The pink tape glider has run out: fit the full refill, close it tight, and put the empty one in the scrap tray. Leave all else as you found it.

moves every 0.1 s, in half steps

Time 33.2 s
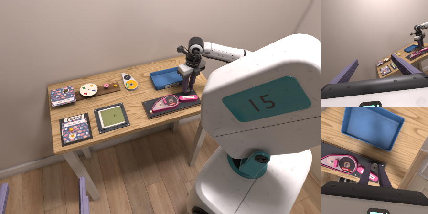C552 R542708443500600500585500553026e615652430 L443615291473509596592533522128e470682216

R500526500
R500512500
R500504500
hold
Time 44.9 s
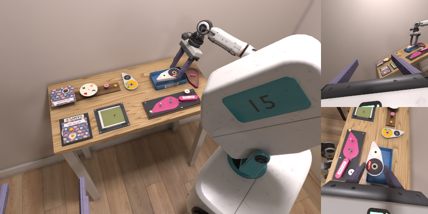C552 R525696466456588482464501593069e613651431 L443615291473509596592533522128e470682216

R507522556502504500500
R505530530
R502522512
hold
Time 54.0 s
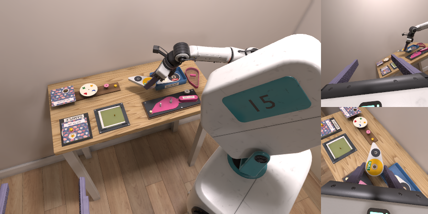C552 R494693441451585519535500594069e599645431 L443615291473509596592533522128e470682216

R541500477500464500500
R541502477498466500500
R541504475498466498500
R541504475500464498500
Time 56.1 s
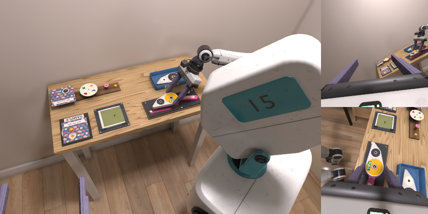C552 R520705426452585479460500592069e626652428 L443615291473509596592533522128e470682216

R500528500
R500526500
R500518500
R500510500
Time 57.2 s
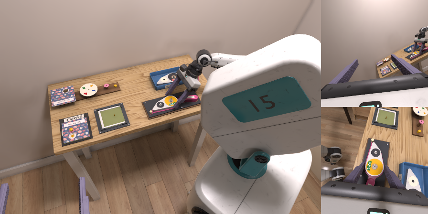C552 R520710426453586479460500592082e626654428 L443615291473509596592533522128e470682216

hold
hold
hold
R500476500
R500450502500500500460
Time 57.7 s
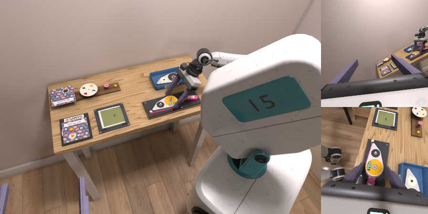C552 R520706426452585479460500592082e626653428 L443615291473509596592533522128e470682216

R508440511500504500460
R518448525500508500460
R532460550500514500500
R545474568500520498500
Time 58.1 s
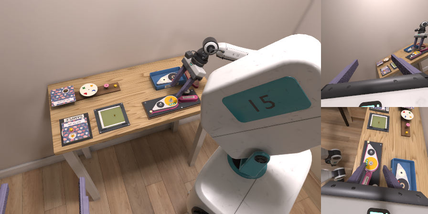C552 R525696434451586483467500595054e629651427 L443615291473509596592533522128e470682216

R553482577500522498461
R555486578502522498500
R555492578502524498500
R553496579502524498500
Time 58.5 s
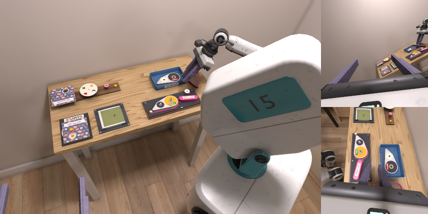C552 R536693449450586491482500598026e636651424 L443615291473509596592533522128e470682216

R555502578500524498500
R555508578500524498500
R553514577501522496500
R547518569501520496500
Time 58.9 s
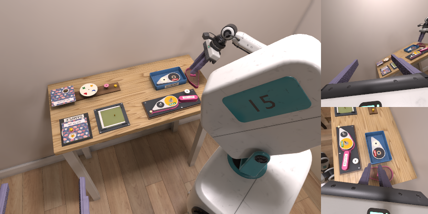C552 R548695467451587499500501600026e639651423 L443615291473509596592533522128e470682216

R531528546502514498500
R516534524502508500500
R506524509
hold
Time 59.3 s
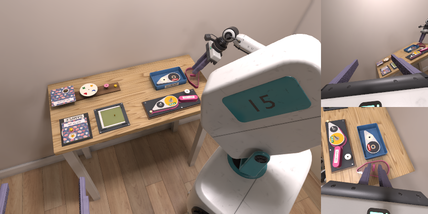C552 R552701473452587503507500600026e641652422 L443615291473509596592533522128e470682216

hold
hold
hold
R500514500
R500528498
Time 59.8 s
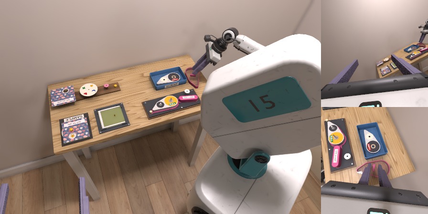C552 R552703473452588504507500600026e641652422 L443615291473509596592533522128e470682216

R500532498498502498500
R502526498
R500516500500500500500
hold
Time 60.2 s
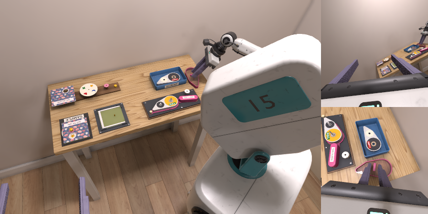C552 R552707473452588503508500600026e641653422 L443615291473509596592533522128e470682216

hold
R500500500500500500474
hold
hold
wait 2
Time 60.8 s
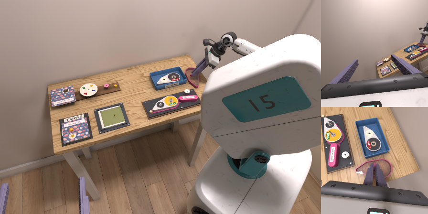C552 R552707473452588503508500600009e641653422 L443615291473509596592533522128e470682216

hold
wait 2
R500484500
R500466500e500488500 Le500500500
R500456500
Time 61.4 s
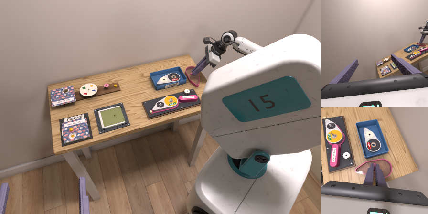C552 R552704473452588503508500600009e641652422 L443615291473509596592533522128e470682216

R500452498
R495448493500504500500
R488444486500510500500
R473456470500520500500
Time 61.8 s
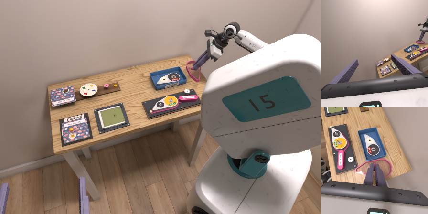C552 R552694472452588505510500599009e640650422 L443615291473509596592533522128e470682216

R463474457500528500500
R458486450500532500500
R455490448500534500500
R453492447500534500500
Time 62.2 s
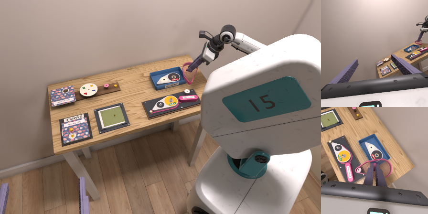C552 R542689461455588517534499594009e640649422 L443615291473509596592533522128e470682216

R455494446498534500500
R457496448498536500500
R457498448498536502500e456486517
R457500446500534500500e446480519
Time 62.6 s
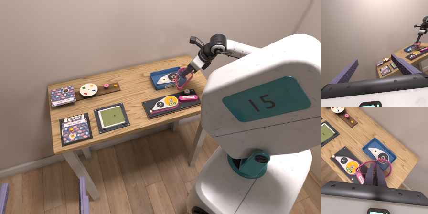C552 R534688451460588527555500583009e632647426 L443615291473509596592533522128e470682216

R457502446500534500500e434486520
R457504446498536500500e426490520
R459506446498536500500e415484515
R459508446500536500500
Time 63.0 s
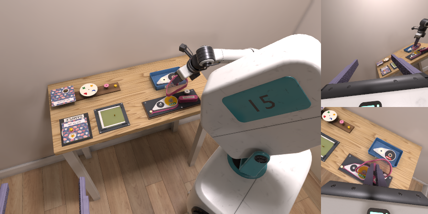C552 R523688437470588537577500564009e615644430 L443615291473509596592533522128e470682216

R457510446500534500500
R459510446500534500500
R462510449500532502500
R472520464500524502500
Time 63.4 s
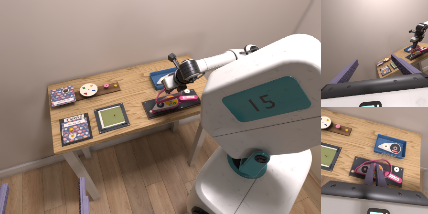C552 R514690426480587544591500542009e594641430 L443615291473509596592533522128e470682216

R484530478498514500500
R494522491498506500500
R498508498
hold
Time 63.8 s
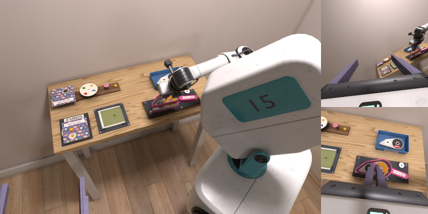C552 R512695423482588545593500536009e589643429 L443615291473509596592533522128e470682216

hold
hold
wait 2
R500512500
R502524502
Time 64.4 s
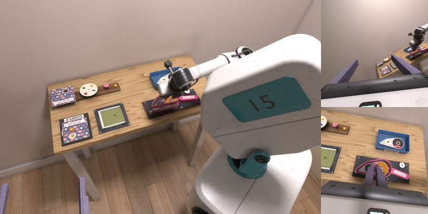C552 R512697423483588545593500536009e589643429 L443615291473509596592533522128e470682216

R502528502
R500526500
R500526498
R500526500
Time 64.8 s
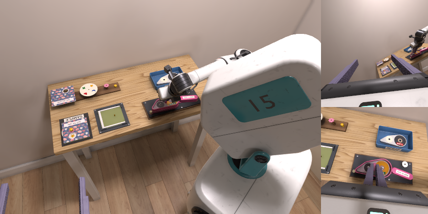C552 R512703423483588545593500536009e589646430 L443615291473509596592533522128e470682216

R498518500
R500510500
R500504500
hold
hold
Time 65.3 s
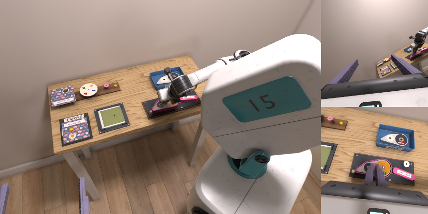C552 R512704423482588545593500536009e589648430 L443615291473509596592533522128e470682216

R500502500500502500517
hold
hold
hold
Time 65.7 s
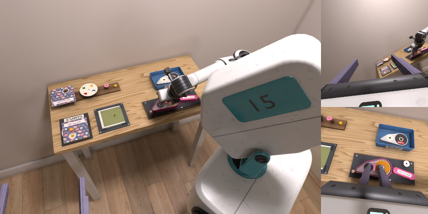C552 R512705423483588545594500535026e589648430 L443615291473509596592533522128e470682216

hold
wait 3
R500494500
R502486502498498498514
R516474512493496497500
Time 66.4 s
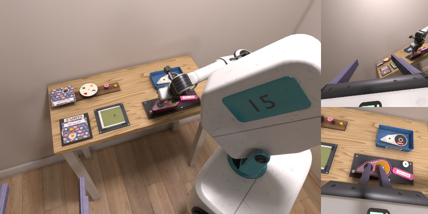C552 R513703423483588544593500536026e589647430 L443615291473509596592533522128e470682216

R534468523485494494500
R552480534478490489500e568486506
R564496545471488484500
R568502548469488485500
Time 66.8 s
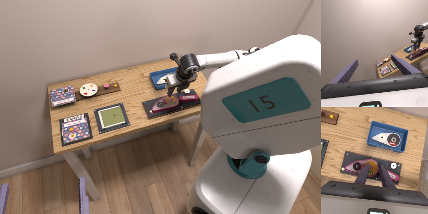C552 R523699430488595529591499542040e603645431 L443615291473509596592533522128e470682216

R570502548469486485500
R572502547469486485500
R566504544471488484500
R548518533480492489500
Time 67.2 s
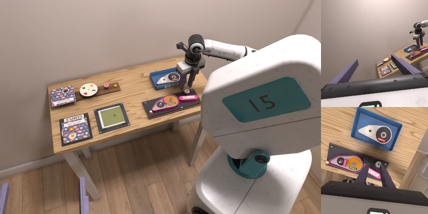C552 R539700442498600503586500551040e613647430 L443615291473509596592533522128e470682216

R529532520489494494500
R513524508
R504508501500500498500
R500500500
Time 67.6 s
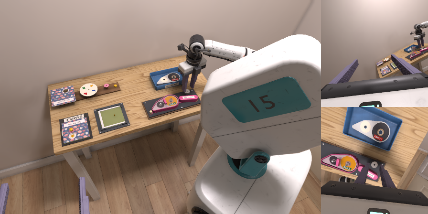C552 R542704443500600500585500553040e615648430 L443615291473509596592533522128e470682216

hold
hold
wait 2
R500514500
R498528500
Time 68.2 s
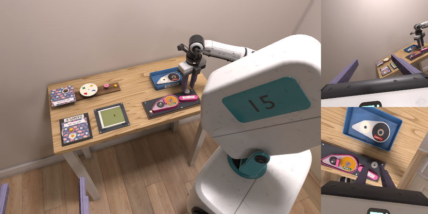C552 R542704443500600500585500553040e615649430 L443615291473509596592533522128e470682216

R500534502
R498530500
R500518500
hold
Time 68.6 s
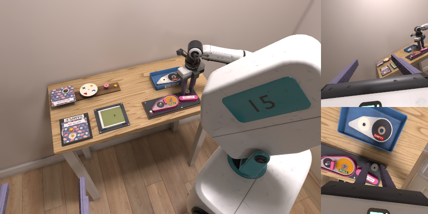C552 R542711443500600500585500553040e615651430 L443615291473509596592533522128e470682216

hold
R500500500500500500460
hold
hold
hold
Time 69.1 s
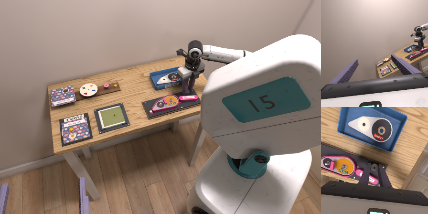C552 R542711444500600500585500553026e615651430 L443615291473509596592533522128e470682216

hold
hold
R500474500
R500450500
R500444498
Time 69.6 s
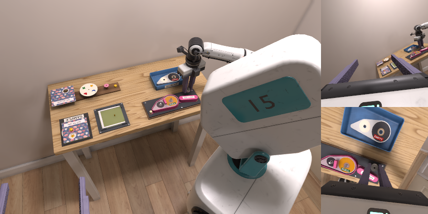C552 R542707444500600500585500553026e615649430 L443615291473509596592533522128e470682216

R500454498500492500500
R500472500500454500500e498488500
R500490500500412500500e500494500
R500500500500394500500e502498500
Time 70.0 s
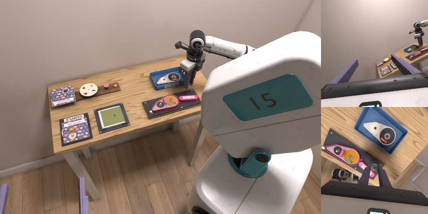C552 R542699443500600500562500578026e614647430 L443614291473509596592533522128e471682216

R500502500500390500500
R500500502500390502500
R498502500500396500500
R489500492500426500500
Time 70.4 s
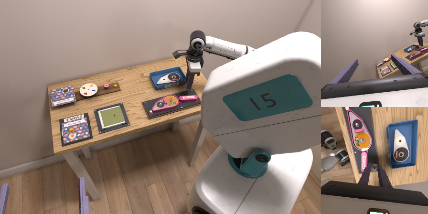C552 R542699443500600500485500599026e614647430 L443615291473509596592533522128e471682216

R477498481502456500500
R470500474502466500500
R465500471500466500500
R463500469498464500500e468492501
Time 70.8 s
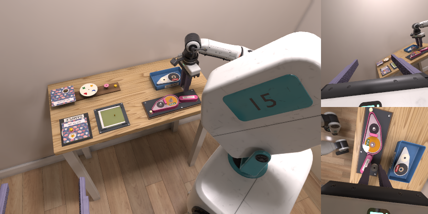C552 R535699438500600501456499590026e609647431 L443615291473509596592533522128e471682216

R461500470500462500500
R461498470500462500500
R461498470500464500500
R463500469500464500500
